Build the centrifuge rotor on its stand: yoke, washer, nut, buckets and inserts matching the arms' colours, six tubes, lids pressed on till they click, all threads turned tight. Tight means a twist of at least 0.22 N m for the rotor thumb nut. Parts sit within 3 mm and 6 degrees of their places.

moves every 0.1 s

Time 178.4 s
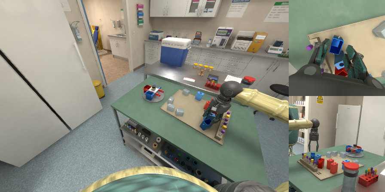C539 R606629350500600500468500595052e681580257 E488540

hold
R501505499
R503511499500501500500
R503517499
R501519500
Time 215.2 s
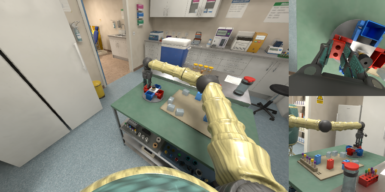C539 R504633456499600501583502444033e590578371 E488540

hold
hold
hold
R500508500
R500502500
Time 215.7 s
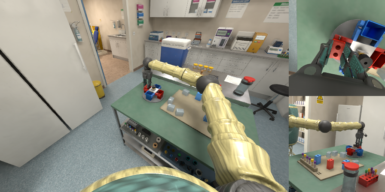C539 R504633456499600501583502444033e590579371 E488540

R500500500
R500500499500500500510
hold
hold
R499500500
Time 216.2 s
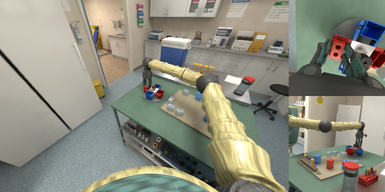C539 R504633455499600500583501444043e590578370 E488540

hold
hold
R500499500
R500493500
R500485499
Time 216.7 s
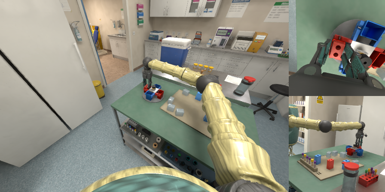C539 R504632455499600500583501444043e590578370 E488540

R502477499500499500500
R505474498500498500500
R510480498500497500500
R516490496500495500500
R522497495499493500500
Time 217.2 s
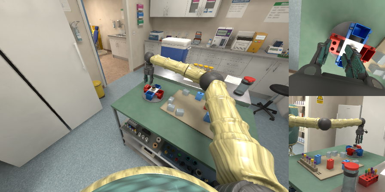C539 R508622454499600501586501448043e594573369 E488540

R527499494499491500500e522503492
R532500492500489500500e527505490
R538500491500488500503
R544499490500486500500
R548499489500484500500
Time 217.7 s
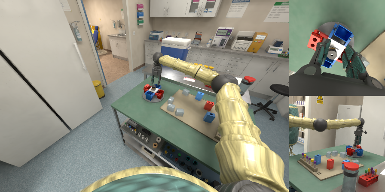C539 R527622450499600500595501468046e609574362 E488540

R552500488499483500500
R554500487499482500500e540504475
R555499487500482500500e538504476
R555499487500482500500e536504475
R555498487499482500500
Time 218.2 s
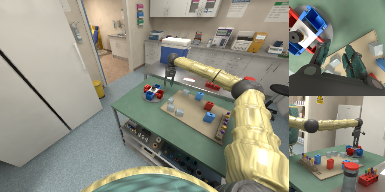C539 R556622444499600501600501500046e631576349 E488540

R555502486499482499500
R555499488500482499500
R555499487500482499500
R555499487499482500500e527504472
R554499487499482500500
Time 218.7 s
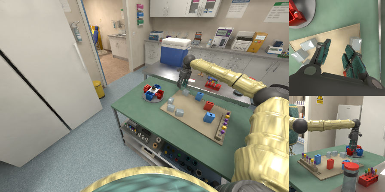C539 R586622437499600500594501534046e647576334 E488540

R553500487500483500500
R552499488500483499500
R547500488500484499500
R542501490500486500500
R536505491499488500500
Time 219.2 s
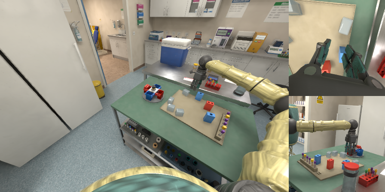C539 R613623431499600500580500561046e659576320 E488540

R531508493499490499500
R525510494500492499500
R520511495500493500500
R514509496500495500500
R508508497500497499500e503505496
